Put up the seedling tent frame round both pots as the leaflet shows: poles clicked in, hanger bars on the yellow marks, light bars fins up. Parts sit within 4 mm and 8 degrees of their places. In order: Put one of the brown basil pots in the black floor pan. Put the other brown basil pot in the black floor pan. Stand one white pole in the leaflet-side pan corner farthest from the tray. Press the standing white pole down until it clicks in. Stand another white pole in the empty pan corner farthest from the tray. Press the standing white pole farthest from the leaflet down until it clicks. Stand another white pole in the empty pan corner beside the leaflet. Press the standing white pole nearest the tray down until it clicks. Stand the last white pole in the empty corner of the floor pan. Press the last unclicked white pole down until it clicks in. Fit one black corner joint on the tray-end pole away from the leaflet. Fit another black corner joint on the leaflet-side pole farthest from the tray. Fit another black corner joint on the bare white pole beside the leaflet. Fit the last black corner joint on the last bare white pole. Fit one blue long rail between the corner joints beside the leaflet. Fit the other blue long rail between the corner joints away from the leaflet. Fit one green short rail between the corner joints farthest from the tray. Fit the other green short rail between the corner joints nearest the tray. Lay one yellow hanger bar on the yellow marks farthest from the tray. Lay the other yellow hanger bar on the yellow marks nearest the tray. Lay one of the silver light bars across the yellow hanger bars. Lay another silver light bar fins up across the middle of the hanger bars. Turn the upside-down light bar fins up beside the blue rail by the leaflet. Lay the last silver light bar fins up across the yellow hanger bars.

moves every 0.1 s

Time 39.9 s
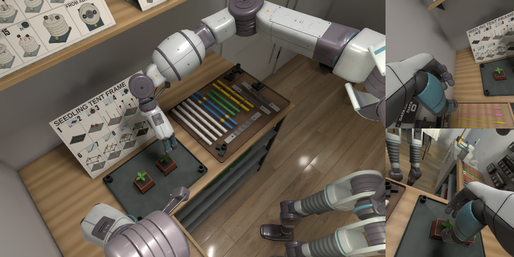C556 R471709379499600501544501410036t521529654i534586655m509586655e546620453 L461641277499600500592501461036t521470653i534414655m509414654e544638181

R508493527500518500500t500509500i500494500m500494500
R509497528500518500500t500505500i500496500m500495500
R509498528500518500500t500501500m500498500
R509499529501518500500t500504498i499496499m500496499
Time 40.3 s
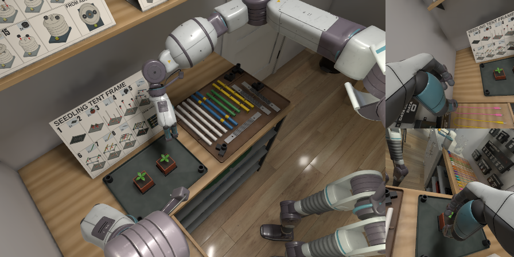C556 R475707390500600502519502402021t521537654i534579655m509578655e559618465 L461641277499600500592501461036t521470653i534414655m509414654e544638181

R509502528501518500500t500502500i500499500m500499500
R508503528500519500500t500501500
R509505528500519500500m500501500
R509506528500518500500
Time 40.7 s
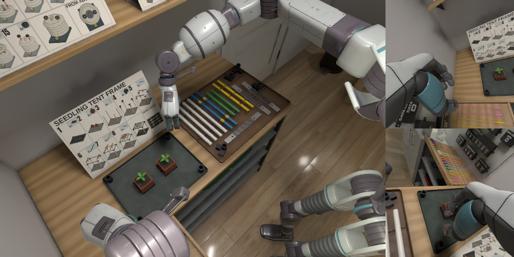C556 R479708402501600503491503400018t521538653i534577655m509577655e571617473 L461641277500600500592501461036t521470653i534414655m509414654e544638181

R509508527501518500500
R508509526501518500500
R508510526500518500500e525497512
R508512526500518500500
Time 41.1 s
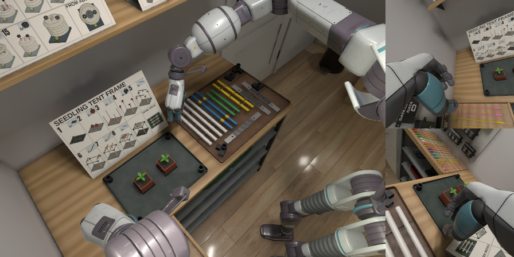C556 R482712414502600503465504406019t521538653i534577655m509577654e582617479 L461641277499600500592501461036t521470653i534414655m509414654e544637181

R508514525501518500500
R508517523501518500500
R507519522501518500500
R506522520501518501500
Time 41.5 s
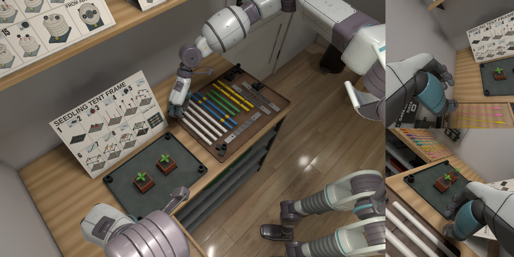C556 R486719424503600504442505419019t521538653i534577655m509577654e591617483 L461641277499600500592501461036t521470653i534414655m509414654e544637181

R505527517501517501500
R504533513500513500500
R503535508500509500500
R501528503
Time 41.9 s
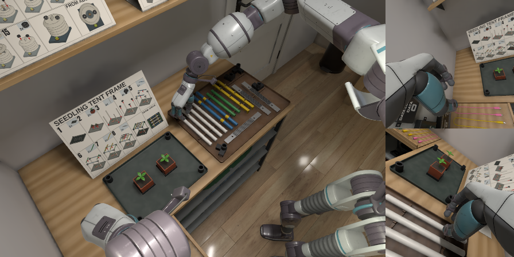C556 R487732429504600503427505432019t521538653i534577655m509577654e593620483 L461641277499600500592501461036t521470653i534414655m509414654e544637181

R500518501
R500508500
hold
hold
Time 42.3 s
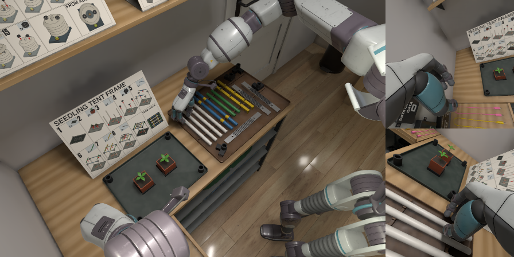C556 R487737430504600503426505433019t521538653i534577655m509577654e592621483 L461641277499600500592501461036t521470653i534414655m509414654e544637181

hold
R499503500e496497499
R499507500e494499498
R498512500501500500500
